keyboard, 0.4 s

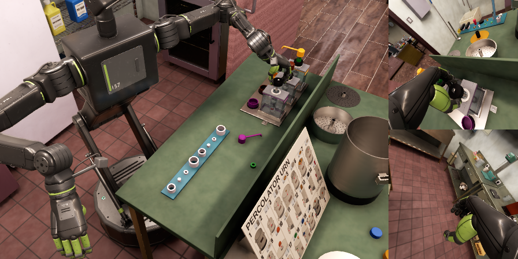R -279 801 385, 0 100 -1, 30 -1 -95, 50, tips 15 14 124, 21 79 125, 4 80 125, -12 80 122, -27 82 109. L 339 877 1104, 3 100 -1, -96 2 -29, 34, tips 15 -21 124, 24 -71 125, 6 -70 125, -10 -43 56, -22 -42 51. Base. Camera 1066, -1 73 69, 100 1 0

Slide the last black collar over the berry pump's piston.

L> f10 x15
